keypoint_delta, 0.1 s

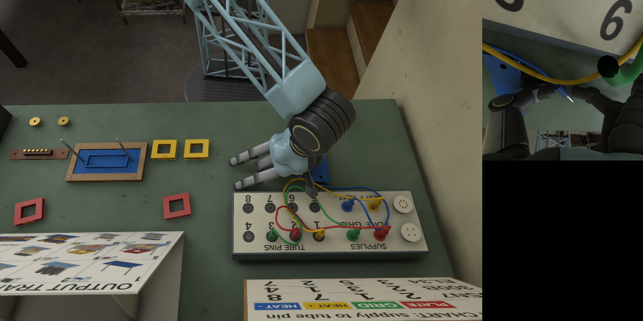R 97 672 350, -11 97 21, -98 -6 -21, 27, tips 0 -26 157, 30 125 157, 0 24 160, -30 125 157. Camera 678, -1 88 48, 100 2 0

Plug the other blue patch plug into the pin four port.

R500502500493500499504501502t500502501i500500500m500495500
